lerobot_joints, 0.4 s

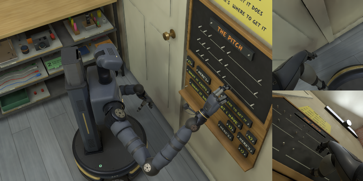R joints 57 64 -18 98 38 -6 39, 612 -381 1017, 96 29 1, -1 -1 100, 62, tips 15 8 124, 24 85 126, 7 85 125, -10 40 66, -22 39 60. L joints -17 16 -21 132 -5 -100 47, 293 169 332, -32 -13 -94, -86 -36 35, 96, tips 15 12 123, 21 -106 124, 4 -106 125, -13 -107 122, -28 -104 102. Torso joints 271. Base. Camera 72 -1356 2207, 7 67 -73, 98 -17 -6
{"right_j1.pos": 57.2, "right_j2.pos": 63.5, "right_j3.pos": -18.4, "right_j4.pos": 98.5, "right_j5.pos": 37.7, "right_j6.pos": -5.8, "right_j7.pos": 38.6, "right_grip.pos": 65, "right_thumb_x.pos": 14.5, "right_thumb_y.pos": 8.0, "right_thumb_z.pos": 124.5, "right_index_x.pos": 23.8, "right_index_y.pos": 85.1, "right_index_z.pos": 125.8, "right_middle_x.pos": 6.8, "right_middle_y.pos": 85.0, "right_middle_z.pos": 125.5, "right_ring_x.pos": -9.9, "right_ring_y.pos": 40.4, "right_ring_z.pos": 65.8, "right_little_x.pos": -21.6, "right_little_y.pos": 39.2, "right_little_z.pos": 59.6, "left_j1.pos": -16.8, "left_j2.pos": 15.6, "left_j3.pos": -21.1, "left_j4.pos": 132.5, "left_j5.pos": -4.8, "left_j6.pos": -99.9, "left_j7.pos": 47.2, "left_grip.pos": 100, "left_thumb_x.pos": 15.0, "left_thumb_y.pos": 12.0, "left_thumb_z.pos": 123.1, "left_index_x.pos": 21.1, "left_index_y.pos": -105.7, "left_index_z.pos": 124.2, "left_middle_x.pos": 4.0, "left_middle_y.pos": -106.2, "left_middle_z.pos": 125.3, "left_ring_x.pos": -12.6, "left_ring_y.pos": -106.9, "left_ring_z.pos": 121.5, "left_little_x.pos": -28.2, "left_little_y.pos": -104.4, "left_little_z.pos": 102.2, "t1.pos": 271.3, "forward.pos": 0.0, "left.pos": 0.0, "turn_left.pos": 0.0}

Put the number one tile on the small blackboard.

{"right_j1.pos": 36.4, "right_j2.pos": 64.0, "right_j3.pos": -8.9, "right_j4.pos": 95.9, "right_j5.pos": 36.0, "right_j6.pos": 8.7, "right_j7.pos": 37.6, "right_grip.pos": 65, "right_thumb_x.pos": 14.6, "right_thumb_y.pos": 8.0, "right_thumb_z.pos": 124.5, "right_index_x.pos": 23.8, "right_index_y.pos": 85.0, "right_index_z.pos": 125.9, "right_middle_x.pos": 6.8, "right_middle_y.pos": 85.0, "right_middle_z.pos": 125.5, "right_ring_x.pos": -10.0, "right_ring_y.pos": 40.6, "right_ring_z.pos": 65.8, "right_little_x.pos": -20.9, "right_little_y.pos": 39.0, "right_little_z.pos": 59.1, "left_j1.pos": -16.8, "left_j2.pos": 15.6, "left_j3.pos": -21.2, "left_j4.pos": 132.4, "left_j5.pos": -4.9, "left_j6.pos": -99.9, "left_j7.pos": 47.2, "left_grip.pos": 100, "left_thumb_x.pos": 15.0, "left_thumb_y.pos": 12.0, "left_thumb_z.pos": 123.1, "left_index_x.pos": 21.1, "left_index_y.pos": -105.7, "left_index_z.pos": 124.2, "left_middle_x.pos": 4.0, "left_middle_y.pos": -106.2, "left_middle_z.pos": 125.3, "left_ring_x.pos": -12.6, "left_ring_y.pos": -106.9, "left_ring_z.pos": 121.5, "left_little_x.pos": -28.2, "left_little_y.pos": -104.4, "left_little_z.pos": 102.2, "t1.pos": 271.3, "forward.pos": 0.0, "left.pos": 0.0, "turn_left.pos": 0.0}
